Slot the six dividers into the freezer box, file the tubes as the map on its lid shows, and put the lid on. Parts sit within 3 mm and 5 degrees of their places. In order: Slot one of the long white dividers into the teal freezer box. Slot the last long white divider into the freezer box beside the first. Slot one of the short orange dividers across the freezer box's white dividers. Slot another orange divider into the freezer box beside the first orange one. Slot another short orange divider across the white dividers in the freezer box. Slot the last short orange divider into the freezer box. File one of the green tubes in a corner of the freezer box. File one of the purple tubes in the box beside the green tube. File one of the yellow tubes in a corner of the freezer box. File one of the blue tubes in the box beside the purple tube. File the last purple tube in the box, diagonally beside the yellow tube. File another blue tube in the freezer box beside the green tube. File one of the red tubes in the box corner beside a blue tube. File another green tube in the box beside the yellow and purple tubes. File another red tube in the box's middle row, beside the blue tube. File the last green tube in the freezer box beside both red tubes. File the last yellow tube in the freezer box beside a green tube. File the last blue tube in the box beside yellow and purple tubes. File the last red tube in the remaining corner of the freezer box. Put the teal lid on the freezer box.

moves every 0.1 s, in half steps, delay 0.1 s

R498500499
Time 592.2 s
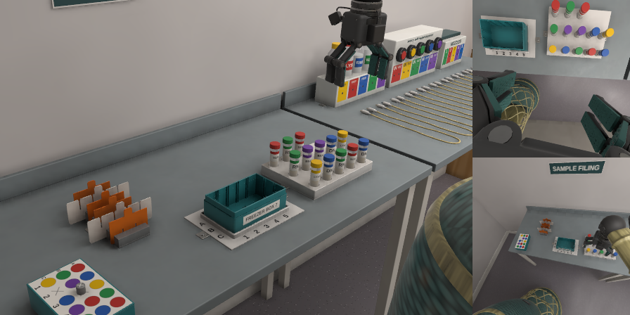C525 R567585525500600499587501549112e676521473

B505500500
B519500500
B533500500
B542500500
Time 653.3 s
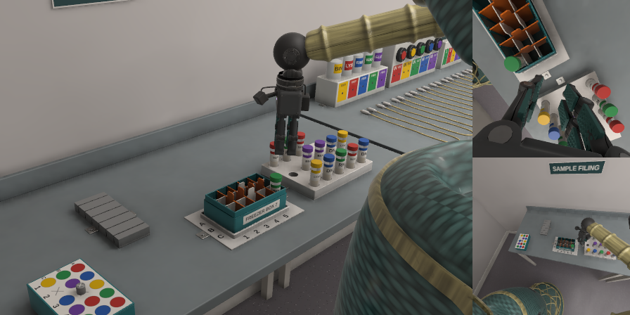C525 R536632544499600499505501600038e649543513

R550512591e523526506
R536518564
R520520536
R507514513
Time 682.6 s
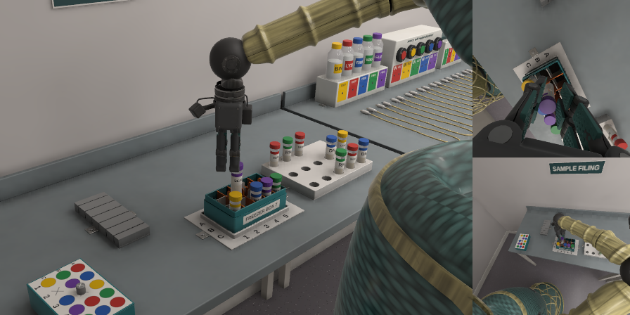C525 R497631508500600498505502600027e609526507

R498550499e486518512
R500540500e488514508
R500530500e492512507
R500514500
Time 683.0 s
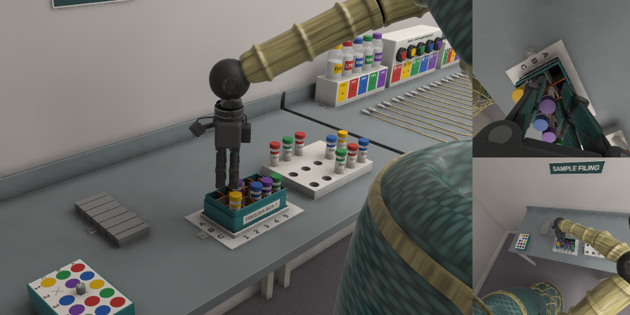C525 R497640508499600498505502600027e606529509

hold
hold
R501498498500500500510
R500500500500500500507
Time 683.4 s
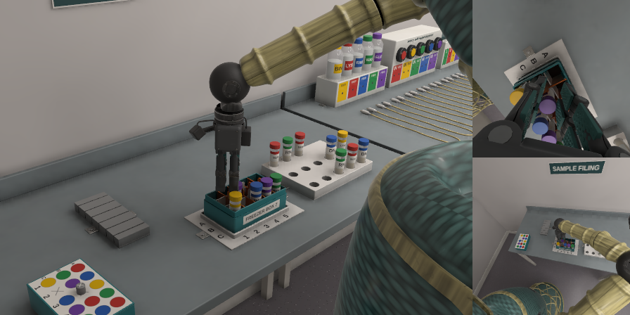C525 R497641508499600498505502600034e606529509

hold
R498500499
R498490499500500500504
R501472498
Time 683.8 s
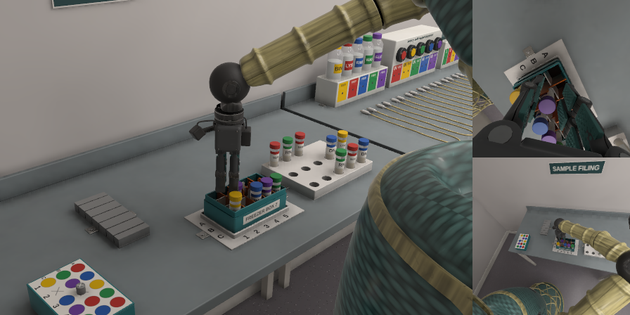C525 R497640508499600498505502600035e606529509

R516460515
R540458540e556496501
R561468564e573506508
R573484579e579514510
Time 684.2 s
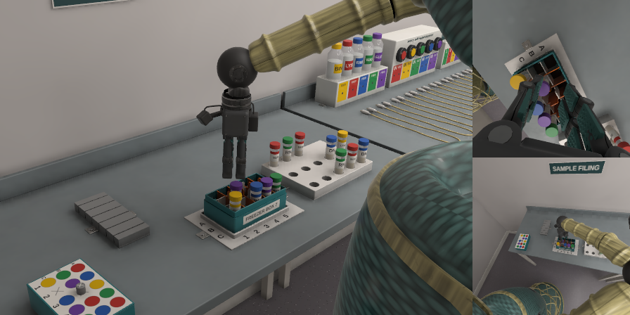C525 R503633513499600499505502600038e612527508

R577496583e578520511
R577500583e577524510
R577500583e571524508
R577500583e567524505
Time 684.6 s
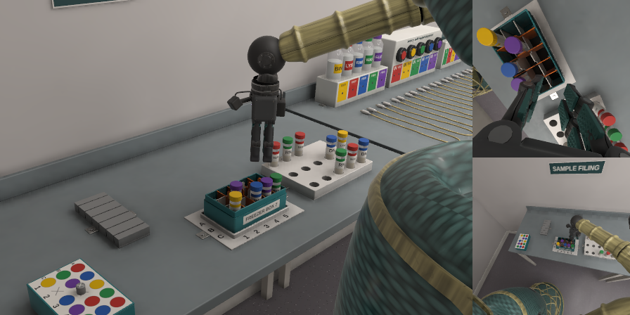C525 R519632531499600498505502600038e629532510

R577498583e564522503
R577498583e560524502
R577500583e558524501
R576500581e551524500
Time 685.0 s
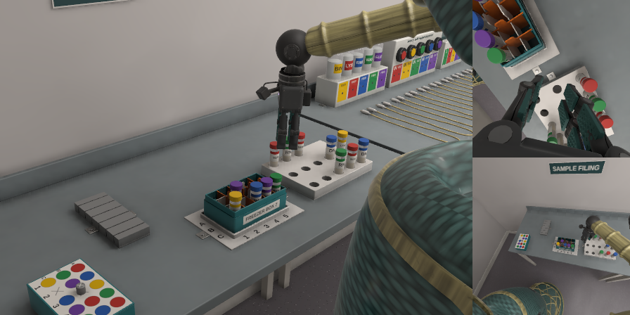C525 R536632549499600498505502600038e644537511

R576500581e550524499
R576498581e544526499
R576500581e538524500
R576506578e534526502
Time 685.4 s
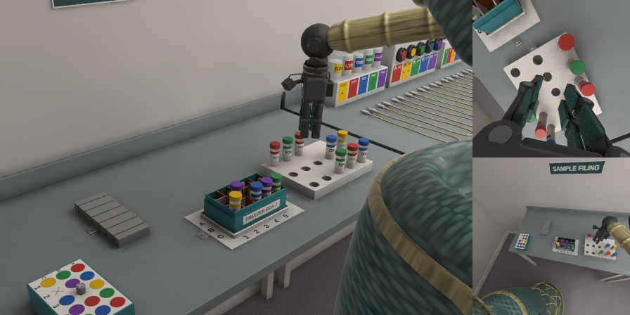C525 R555632570499600498505502600038e657544511

R561514564
R539522541
R517518521
R503508505
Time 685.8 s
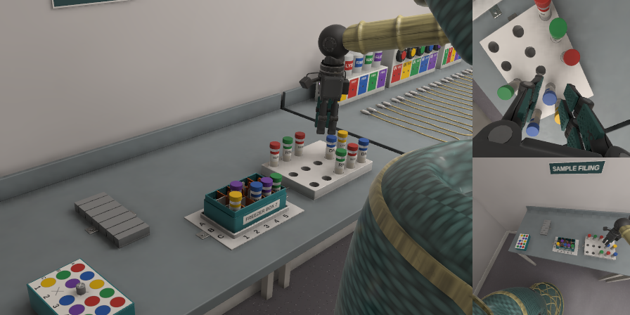C525 R565635579499600498505502600038e661548512

hold
hold
hold
R498512499
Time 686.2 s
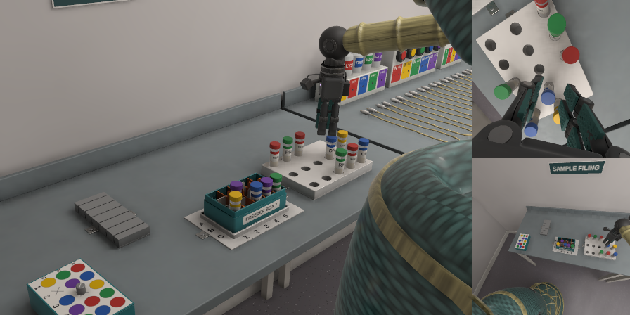C525 R565636580499600499505501600038e661548512

R498522499
R498528499
R498526499
R500516497
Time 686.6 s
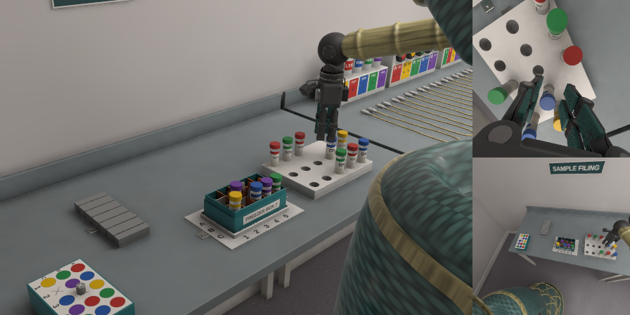C525 R565641580500600499505501600038e660549513

hold
hold
R498498499500500500484
hold
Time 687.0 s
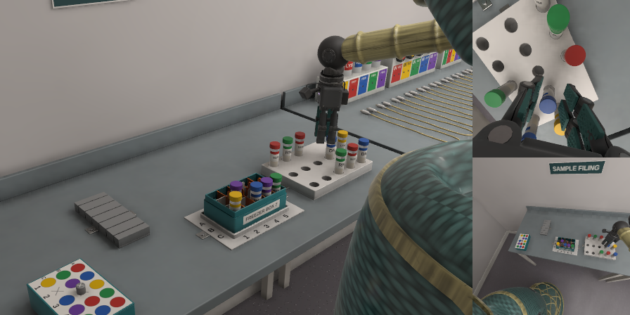C525 R565642580500600499505501600038e660550513

hold
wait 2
R500498500500500500494
hold
hold
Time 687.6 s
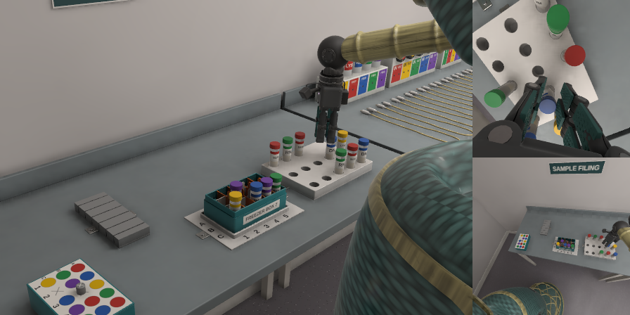C525 R565642580499600498505502600027e660550513

R498500499
R498498499
R498488499e504502498
R498474499e505498497
R500464500
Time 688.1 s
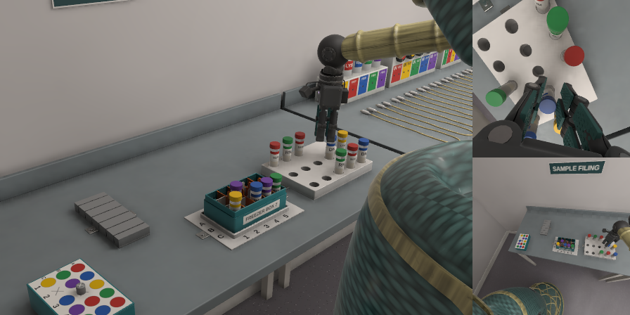C525 R565641580499600498505502600027e660550513

R498456499
R500440497
R498422496e504474485
R488410486e500470484
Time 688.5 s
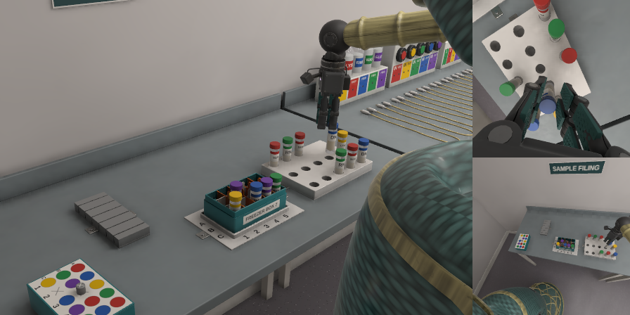C525 R565627580499600499505501600027e661545510

R474414469e493464484
R454436448e483464486
R437464432e475468490
R430486424e471472495
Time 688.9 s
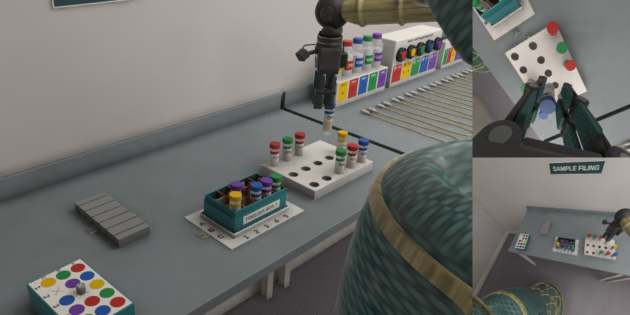C525 R556613570500600499505501600027e658538507

R429496422e467476497
R430500421e464476497
R430500421e461476497
R430498421e458476497
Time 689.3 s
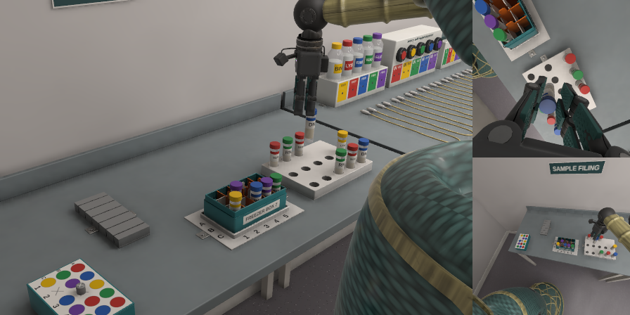C525 R543613555500600499505501600027e652534507

R429500420e454476497
R429500422500500500500e450476496
R430500424e447476496
R432502425e447478496
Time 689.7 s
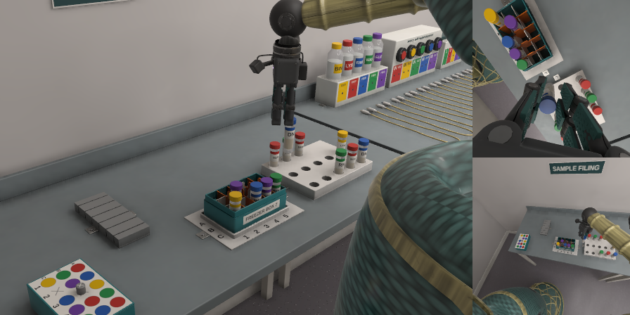C525 R526613536500600499505501600027e639527505

R438506430e448482494
R454512448e461490497
R474516469
R489510488
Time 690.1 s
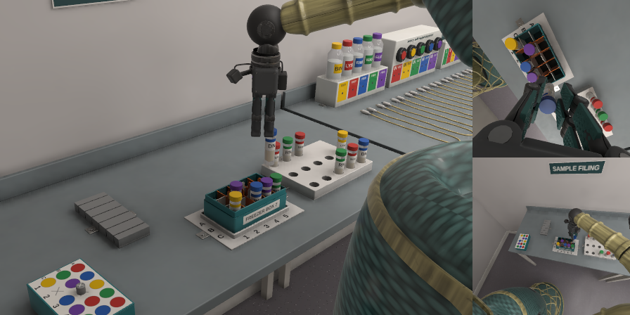C525 R516615525500600499505501600027e631524505

hold
hold
hold
R501518498
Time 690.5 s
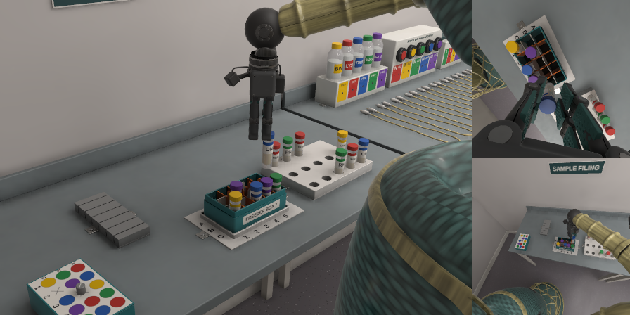C525 R515616524500600499505501600027e630524505

R501536498
R500546500
R498550499e493518515
R498556499e492522517
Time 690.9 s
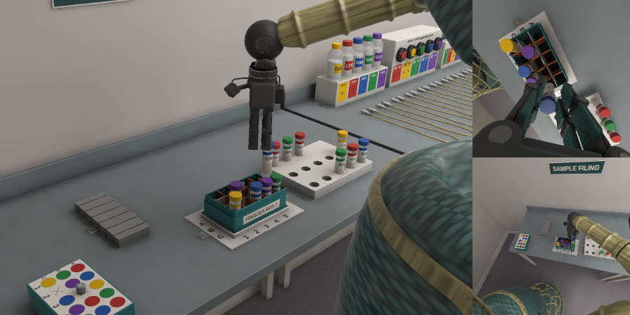C525 R515623524500600499505501600027e629525506

R500558500e490520515
R500556500e489518514
R498550499e490518512
R498540499
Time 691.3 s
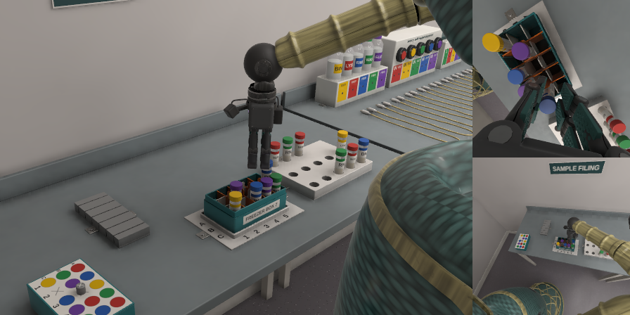C525 R515637524500600499505501600027e625531510

R500528500
R501514498
hold
hold
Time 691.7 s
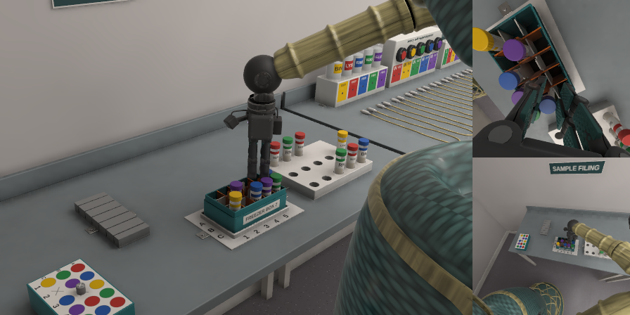C525 R515641524500600499505501600027e625532511

hold
R499500502500500500510
R499500502500500500507
hold
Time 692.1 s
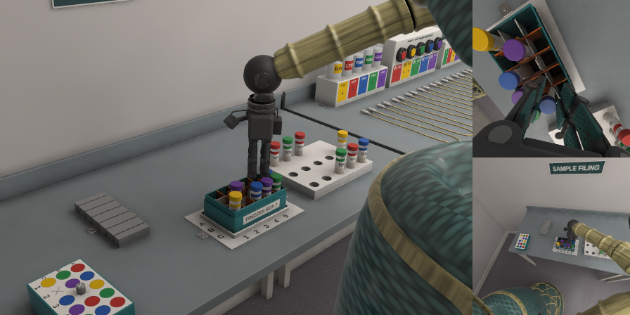C525 R515641524500600499505501600035e624532511

hold
R500496497
R500484497
R502470504500500500504
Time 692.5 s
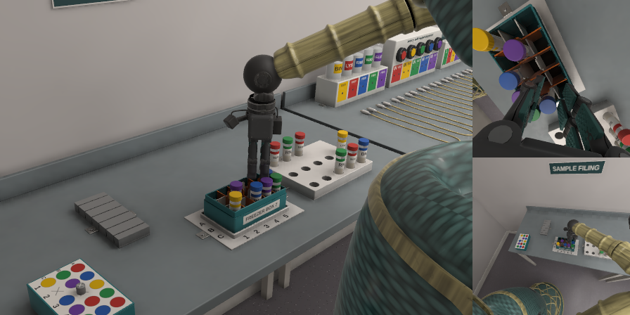C525 R515640524500600499505501600034e625532511

R506460531
R512458558e523506503
R517472585e521518512
R519490597e513526516
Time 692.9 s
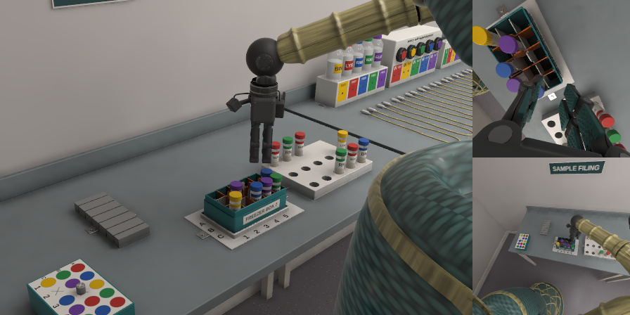C525 R518632536500600498505502600038e629532511

R518500602e507528516
R518500602e503528515
R521504599e500528516
R520512590e497528516
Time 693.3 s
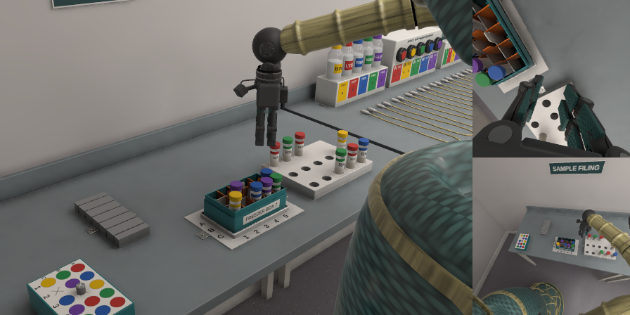C525 R522632557500600498505502600038e629539515

R513520564
R504522534
R500514510
hold
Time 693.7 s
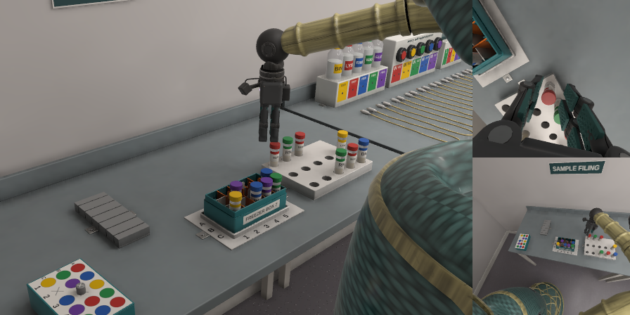C525 R524636567500600498505502600038e628543517

hold
R500500500
R500502500
R498512499
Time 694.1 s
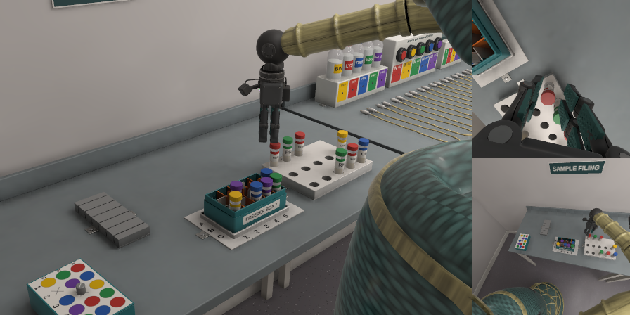C525 R524636567500600499505501600038e628543517

R500522497
R498528499
R500524500
R500514500
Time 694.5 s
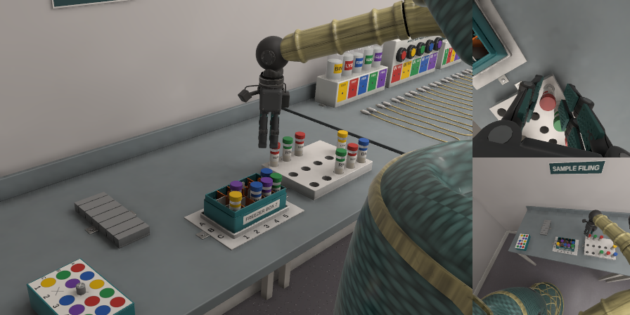C525 R524642567500600499505501600038e627544518

hold
R498500499
R498500499500500500484
hold
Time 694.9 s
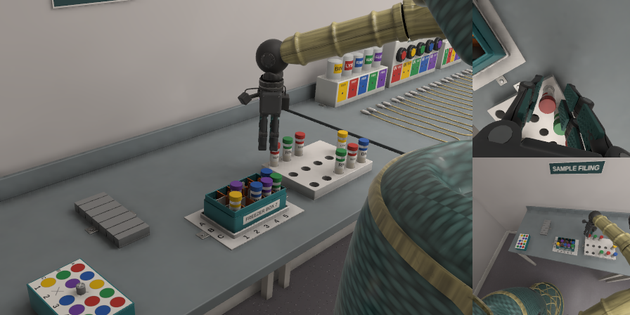C525 R524642567500600499505501600038e627544518

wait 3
R500500500500500500494
hold
hold
R498488499
R500476497e508496496
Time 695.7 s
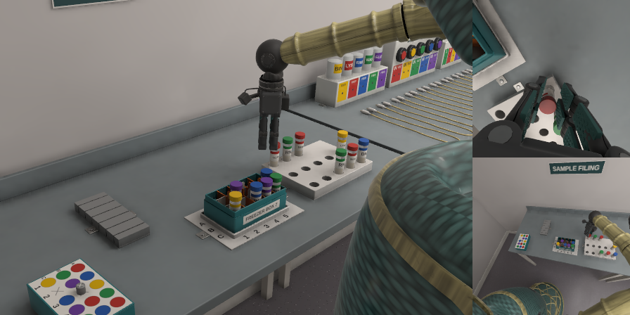C525 R524642567500600498505502600027e627544518

R500464497
R500458500
R498440499
R498424496e510472485
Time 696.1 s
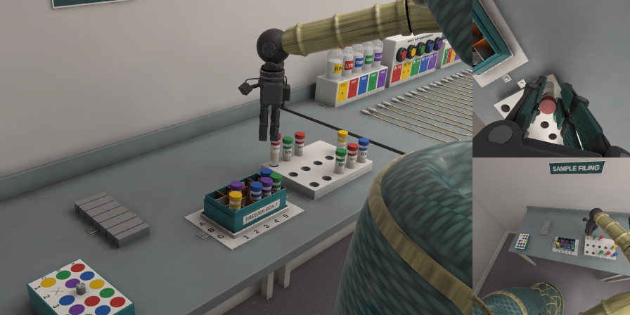C525 R524632567500600499505501600027e629541516

R494412482e509468482
R488414467e505462478
R475434442e499462476
R467460420
